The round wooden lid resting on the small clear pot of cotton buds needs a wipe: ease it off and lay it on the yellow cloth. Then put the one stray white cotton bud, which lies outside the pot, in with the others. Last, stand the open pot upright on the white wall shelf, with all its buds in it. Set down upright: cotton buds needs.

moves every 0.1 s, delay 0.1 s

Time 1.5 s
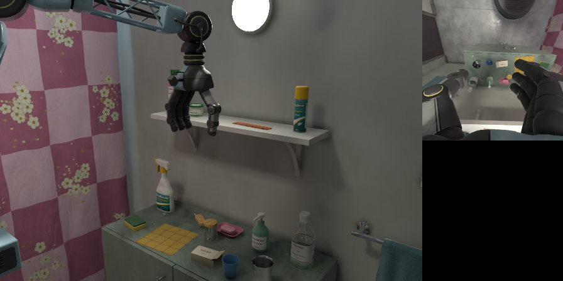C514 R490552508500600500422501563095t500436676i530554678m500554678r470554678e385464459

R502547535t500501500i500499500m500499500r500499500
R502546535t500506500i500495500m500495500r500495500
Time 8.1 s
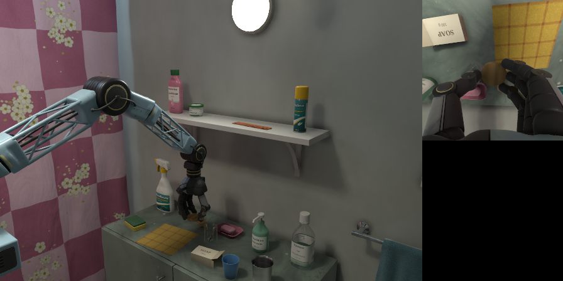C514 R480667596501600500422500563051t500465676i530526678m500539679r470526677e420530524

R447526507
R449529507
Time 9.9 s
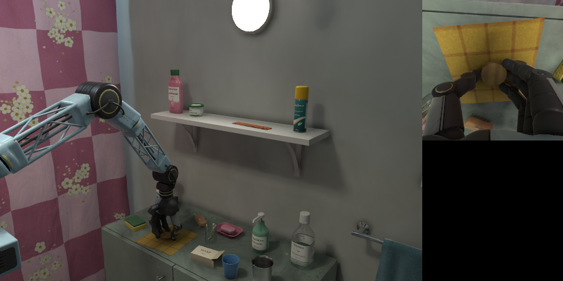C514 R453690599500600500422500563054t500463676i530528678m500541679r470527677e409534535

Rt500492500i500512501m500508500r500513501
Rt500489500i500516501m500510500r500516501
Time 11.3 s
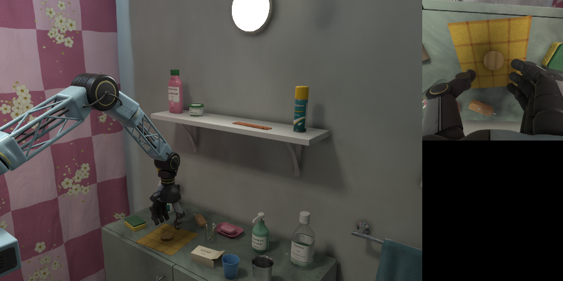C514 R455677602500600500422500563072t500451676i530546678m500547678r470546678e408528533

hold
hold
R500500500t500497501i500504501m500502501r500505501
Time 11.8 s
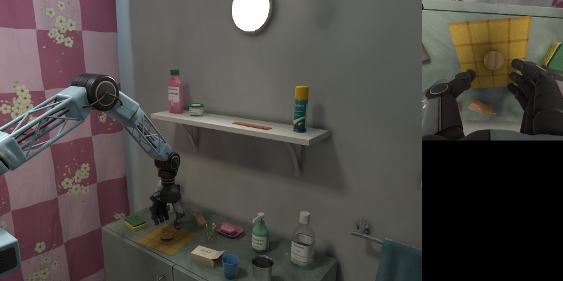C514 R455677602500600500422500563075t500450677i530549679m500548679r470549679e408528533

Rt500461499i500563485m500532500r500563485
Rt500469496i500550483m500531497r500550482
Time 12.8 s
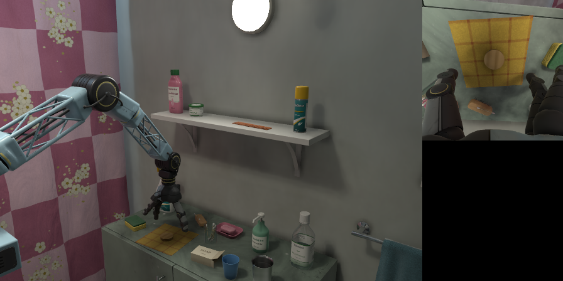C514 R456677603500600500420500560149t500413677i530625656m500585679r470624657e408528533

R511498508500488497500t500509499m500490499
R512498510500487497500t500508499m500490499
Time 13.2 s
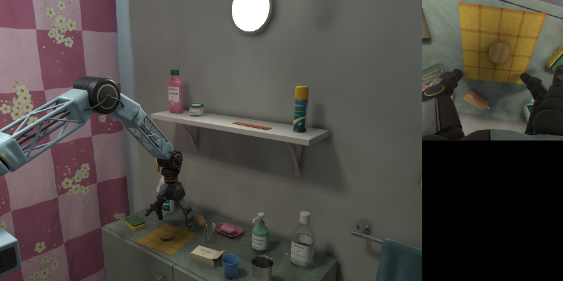C514 R460676606504600500411503546125t500424676i530625656m500572678r470625657e409530534

R513499510500485497500t500507500m500489500
R513499510500485497500t500507499m500489500
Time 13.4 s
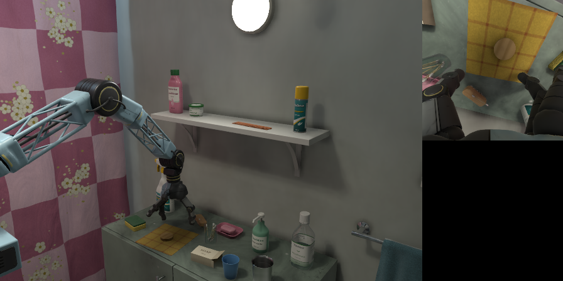C514 R463676608506600500407505537114t500427676i530625656m500565678r470625657e410532534

R514499510500486497500t500508499m500489500
R515500509500486497500t500508499m500489500
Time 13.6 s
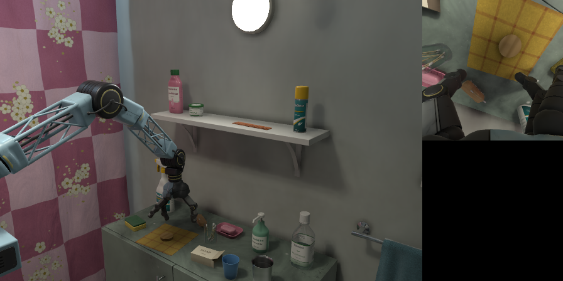C514 R466676611508600501403508524101t500433676i530625656m500557678r470625657e411535534

R514500510500486497500t500508500m500488498
R514501510500485497500t500509501m500488493
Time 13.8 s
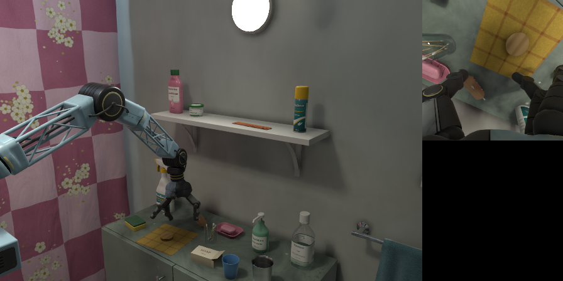C514 R468676612510600501402509517092t500436675i530625656m500552678r470625657e412536534

R514501510500485497500t500510500m500488488
R515501510500486497500t500510500m500490485
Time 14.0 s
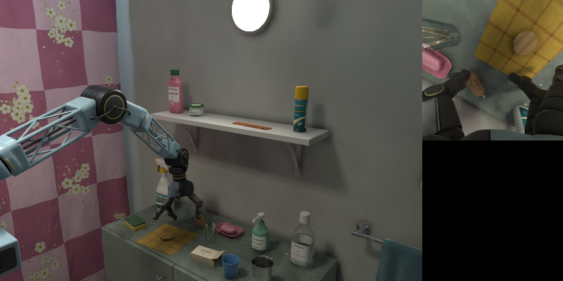C514 R471676614511599502401511506079t500441676i530625656m500543673r470625657e413538534

R515502511500486497500t500509500m500491489
R515502511500486497500t500509495m500491494
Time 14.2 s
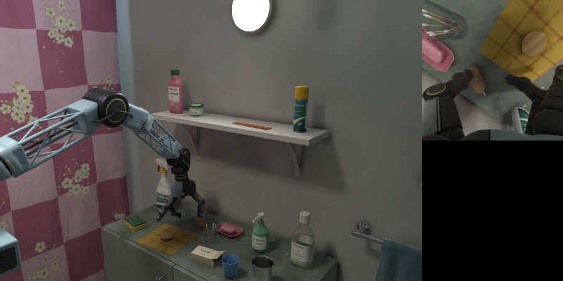C514 R474676616513599503401513497066t500446676i530625656m500535663r470625657e415540534

R516502511500485497500t500510490m500490498
R516503510500486497500t500511486m500489500
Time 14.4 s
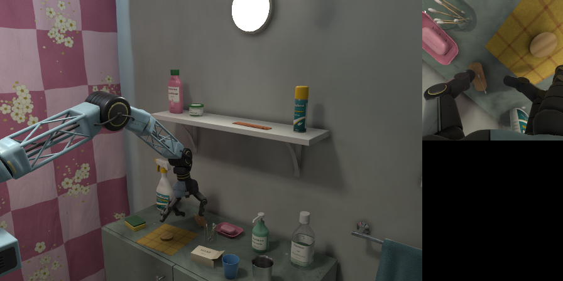C514 R477677619514599504402515486055t500452674i530625656m500530660r470625657e416543534

R515504511501486497500t500511486m500489500
R515504511501486497500t500510491m500495500
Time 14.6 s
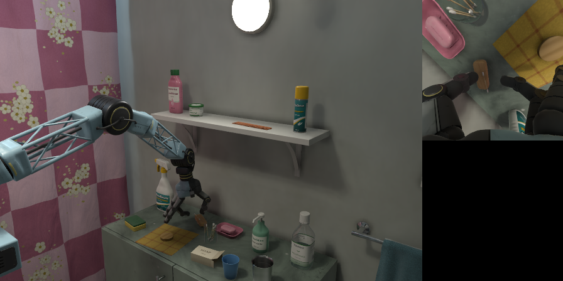C514 R481677621516599505404517477040t500460665i530625656m500524660r470625657e418546534

R515504511500486497500t500508496m500495500
R514504510500487498500t500506499
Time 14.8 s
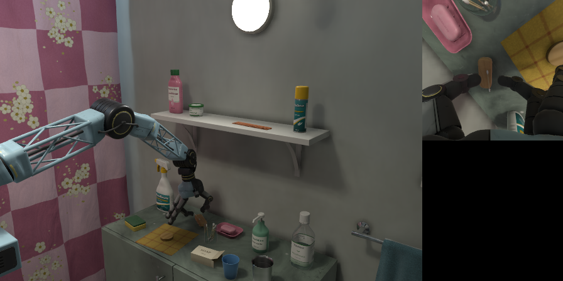C514 R484678624517598508408519465029t500467658i530625656m500520660r470625657e420551534

R511504508500490498500t500506500m500498500
R509502505501493498500t500506501
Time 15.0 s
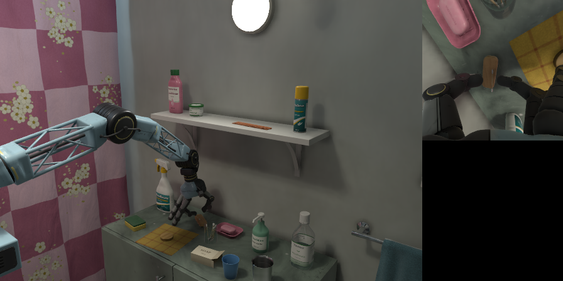C514 R486679625518598508411519459025t500470658i530625656m500518660r470625657e421553534

R504501503501496499500t500506500
Rt500506500
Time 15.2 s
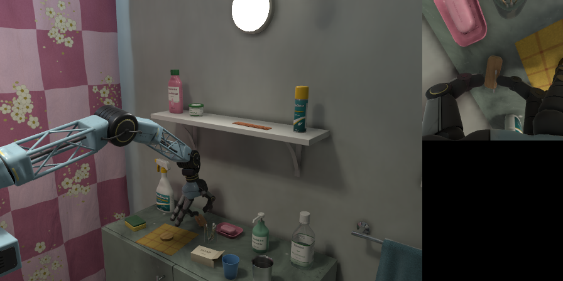C514 R488680626518598510413521455021t500474658i530625656m500518660r470625657e422556534

R501500501500499500500t500505500
Rt500505500
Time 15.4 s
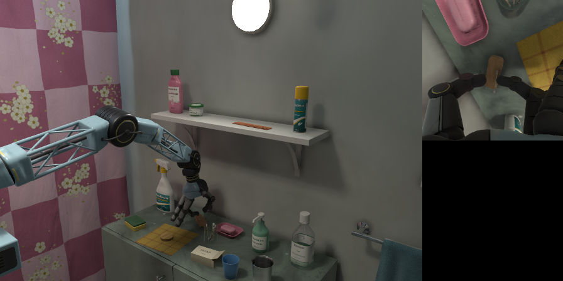C514 R488680626518598510413521455018t500476658i530625656m500518660r470625657e422556534

Rt500501499i500498502m500497499r500499501
Rt500501500i500500501m500499500r500499500
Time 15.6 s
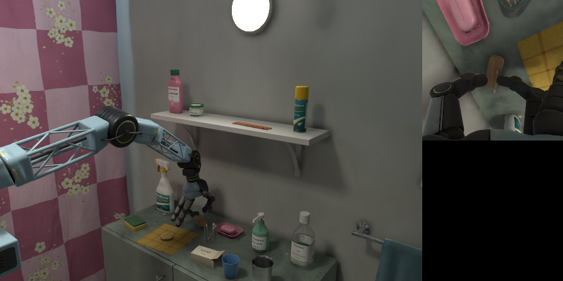C514 R488680627518598510414521454016t500479658i530625657m500518660r470625657e422556534

R500503500499501502500t500501500m500501500
R499508502498502505500m500501500r500501498
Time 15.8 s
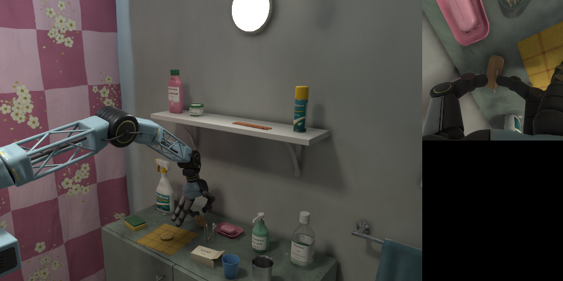C514 R488680626518598510414521454014t500479658i530625657m500516660r470623659e422556534

R500513502497502506500r500503497
R500514502497502506500i500501499r500503497
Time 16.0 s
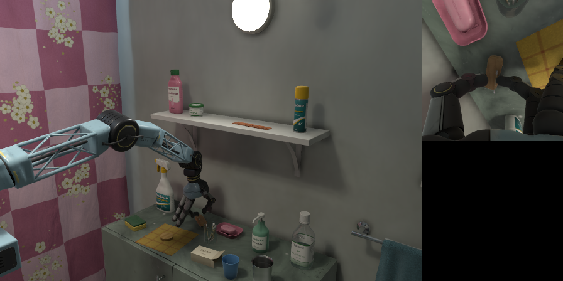C514 R488683627513599507412515455015t500479658i530624658m500517660r470620661e423563534

R500513501497501505500
R500512500498501504500r500503497
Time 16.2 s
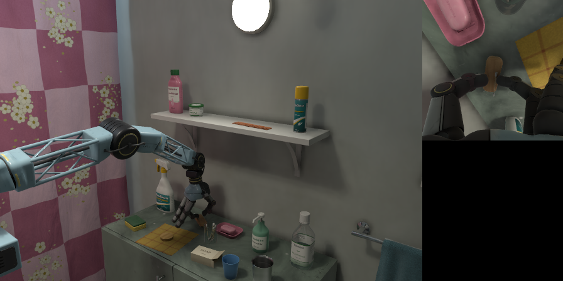C514 R488684627510599505411512456015t500479658i530623658m500517660r470619662e423566535

Ri500502498r500503497
R500502500r500503497
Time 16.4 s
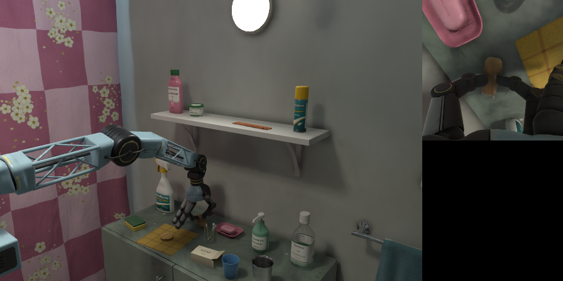C514 R488687627508600504411509456014t500479658i530623659m500517660r470617663e423573535

Rr500503497
Rr500505496
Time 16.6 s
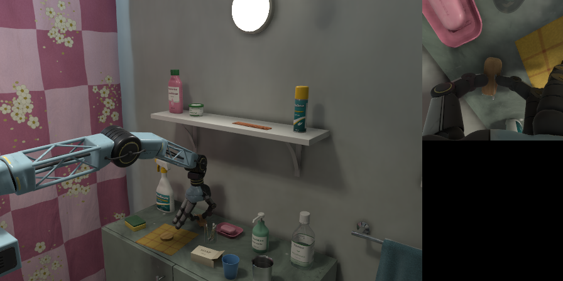C514 R488687627508600504411509456014t500479658i530623659m500517660r470616664e423573535

hold
R500500500r500505496
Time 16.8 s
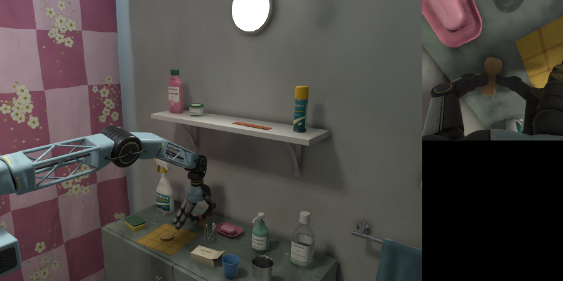C514 R488687627508600504411509456014t500479658i530623659m500517660r470617663e423573535

R500502500r500505496
Rr500504496
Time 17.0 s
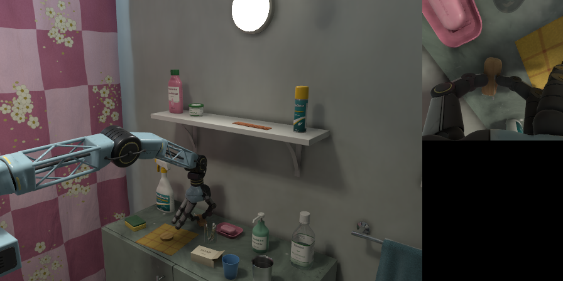C514 R488687627508600504411509456014t500479658i530623659m500517660r470621661e423573535

hold
Rm500501501r500504496
hold
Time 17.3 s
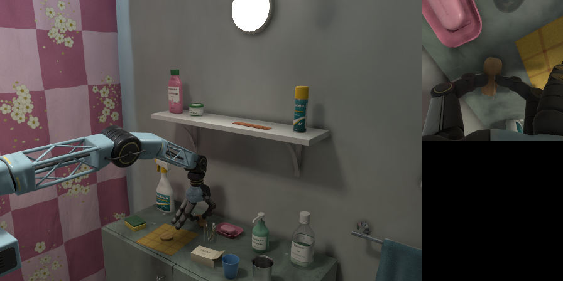C514 R488687627508600504411509456014t500479658i530623659m500517659r470621660e423574535

Rm500501502
Rt500502499i500502498m500500501r500504497
Rt500505500m500496501
Rt500505500
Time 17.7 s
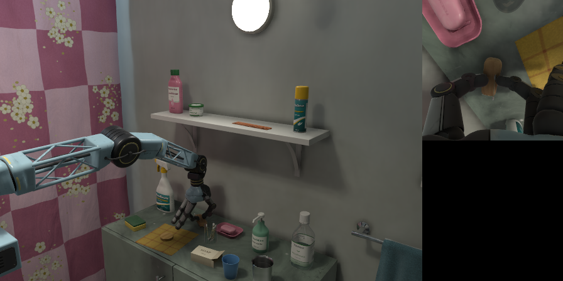C514 R488687627508600504411509456014t500480658i530623659m500517659r470622659e423574535

Rt500505500m500496501
Rt500504500m500496501
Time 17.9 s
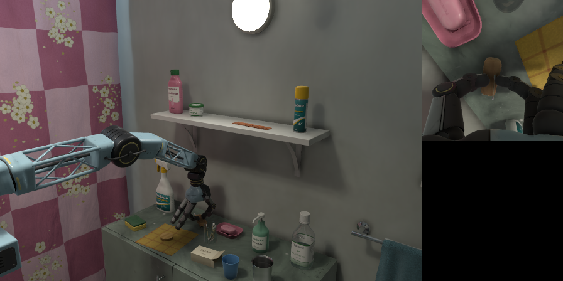C514 R488687627508600504411509456008t500483658i530622659m500514659r470624657e423574535

Rt500504500m500496501
Rt500504500m500496501
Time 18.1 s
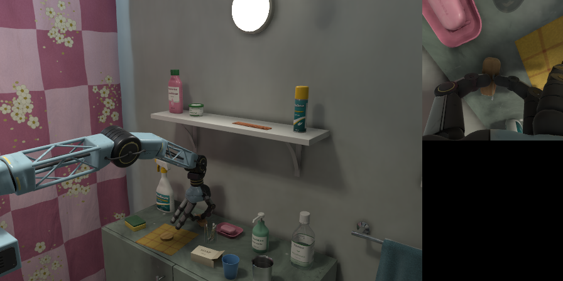C514 R488687627508600504411509456004t500485658i530622659m500513660r470625657e423573535

Rt500504499m500495500
Rt500500499m500499500
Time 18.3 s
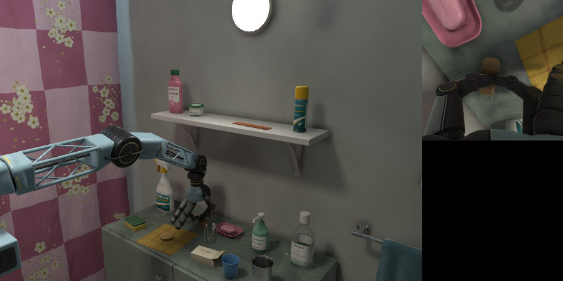C514 R488687627508600504411509456000t500488658i530622659m500510660r470625657e423573535

Rt500502498i500501499m500496498r500496503
Ri500496503m500496498r500493506
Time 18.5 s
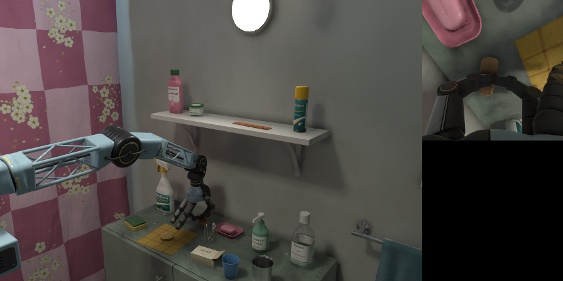C514 R488687627508600504411509456000t500489658i530622659m500509660r470625657e423573535

Rt500503499i500493505r500493506
Ri500494505r500492506
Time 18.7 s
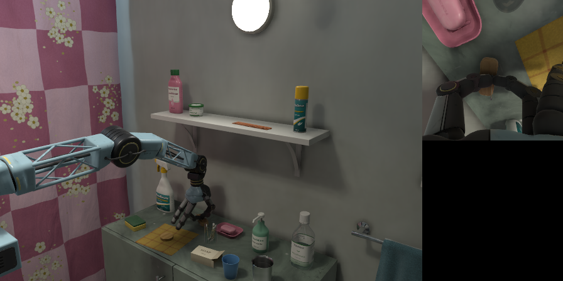C514 R488687627508600504411509456000t500489657i530620661m500509659r470621660e423574535

Ri500497502r500492506
R500499500t500502499r500492506
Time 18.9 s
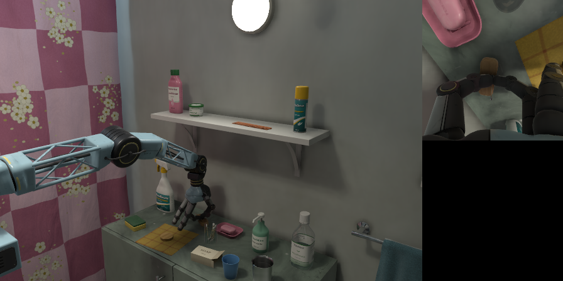C514 R488687627508600504411509456000t500489657i530612668m500509659r470617663e423574535

R500495500500500499500i500499500r500492505
R499492499501500497500i500496502r500493504
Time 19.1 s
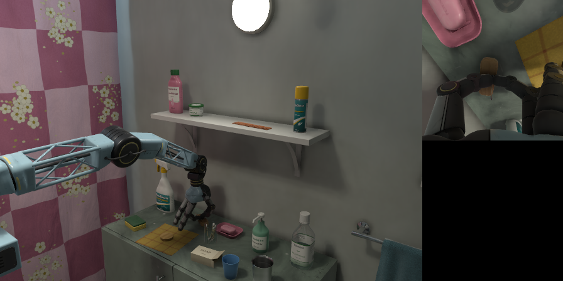C514 R488687627508600504411509456000t500489657i530612668m500509659r470612667e423573535

R498489499502500496500i500494504m500495498r500495503
R496489498503500494500i500493504r500494503
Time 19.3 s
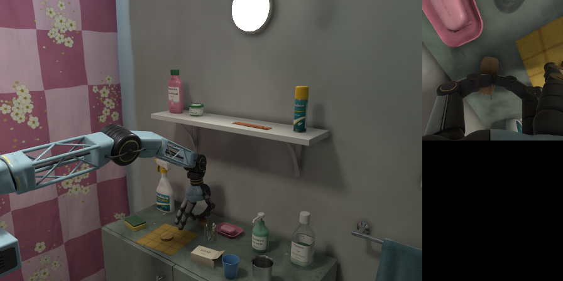C514 R488686627510599505411512456000t500489658i530609669m500509660r470606671e423567535

R496489498503500494500
R494488497503499494500
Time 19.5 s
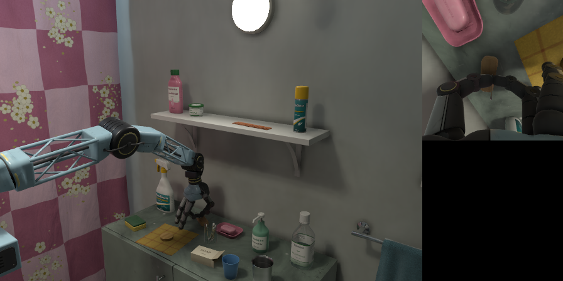C514 R487684627513599506411515457000t500489658i530606671m500508660r470604672e422564535

R493487497503500494500i500496502r500498501
R494490497502500495500
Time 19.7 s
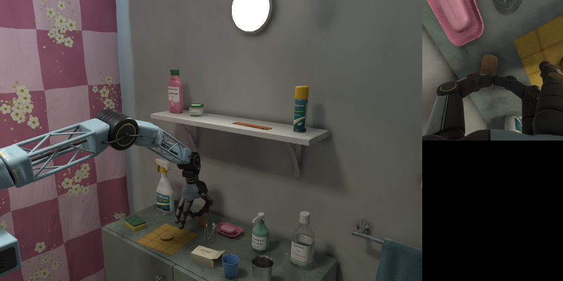C514 R486682626517598509412520457000t500489658i530603672m500508660r470601673e421557534

hold
R500499499
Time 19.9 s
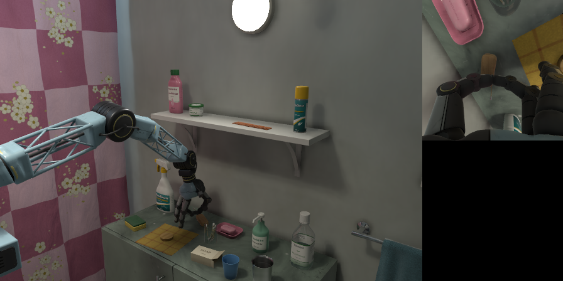C514 R485679626521597511413524457000t500489658i530601673m500508660r470600673e419551534

hold
hold
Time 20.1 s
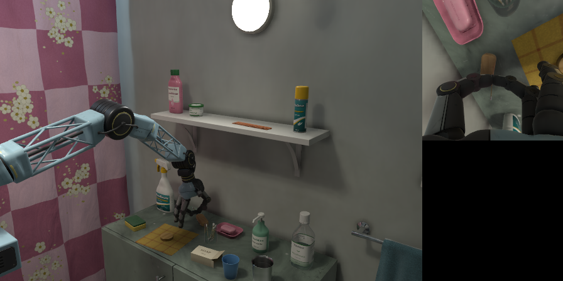C514 R485679626522597511413524457000t500489658i530600674m500508660r470600674e419550534

R500497497498499498500
R502495493496497496500
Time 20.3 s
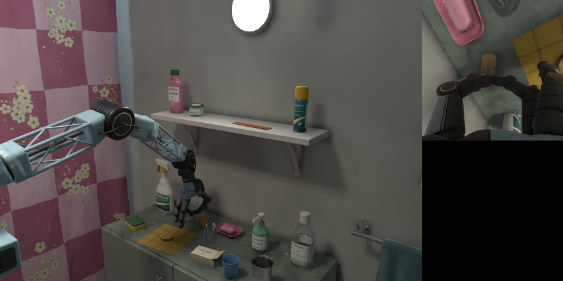C514 R485679626522597511413524457000t500489658i530600674m500508660r470600674e419550534

R502491489492495493500
R503489486489494491500
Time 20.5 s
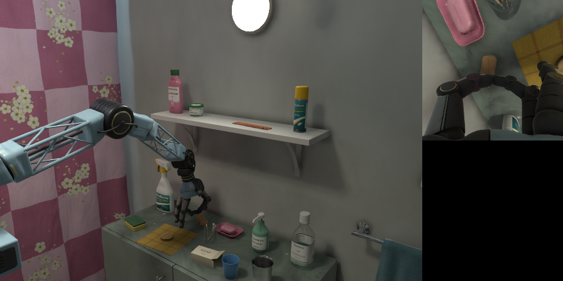C514 R485678625524597509414525455000t500489658i530600674m500508660r470600674e418549535

R504487485487494490500
R505486483487493489500
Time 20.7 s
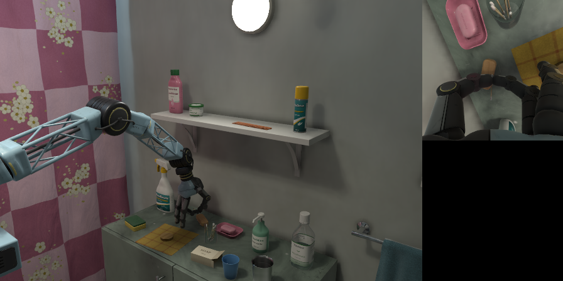C514 R486676622529596503418527449000t500489658i530600674m500508660r470600674e414547537

R505486482486493488500
R505486482485492487500
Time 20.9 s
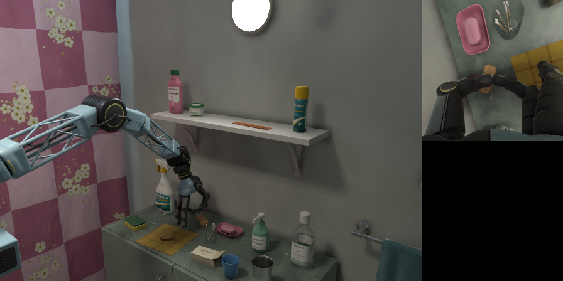C514 R487673618536593497423528443000t500489658i530600674m500508660r470600674e410545539

R506487484485492487500
R506488483485493488500
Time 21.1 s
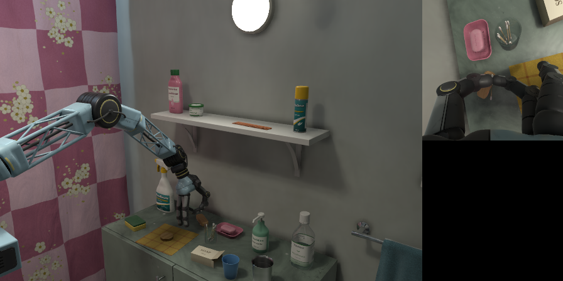C514 R488670615544589490428529436000t500489658i530600674m500508660r470600674e405543541

R507489483486493488500
R507490484486493488500
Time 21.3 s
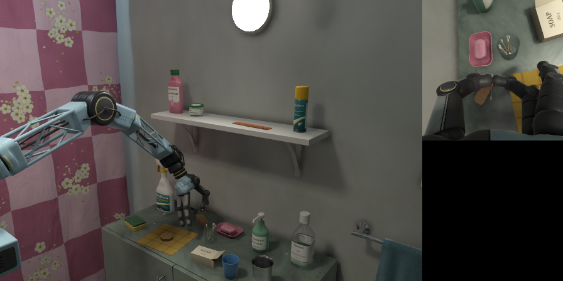C514 R490668611552584484434528430000t500489658i530600674m500508660r470600674e401542544

R507491484486492487500e471505517
R507491484485492487500
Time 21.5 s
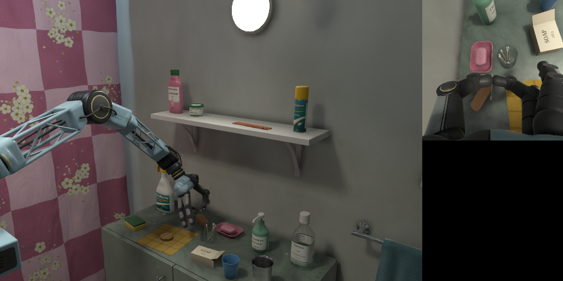C514 R492666608560578480440526424000t500489658i530600674m500508660r470600674e397542546

R507492485485492487500
R508492485486493488500
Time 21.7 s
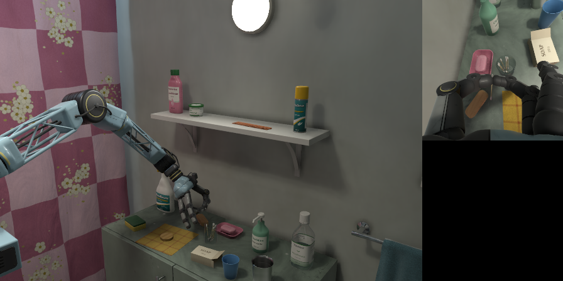C514 R493664605567570477447523418000t500489658i530600674m500508660r470600674e391543549

R509493485486493488500
R509493485486493487500
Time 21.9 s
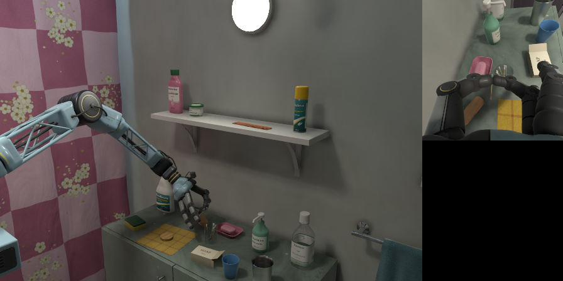C514 R495662602574562474453519414000t500489658i530600674m500508660r470600674e386545552

R508495486486492487500
R509495486486493488500
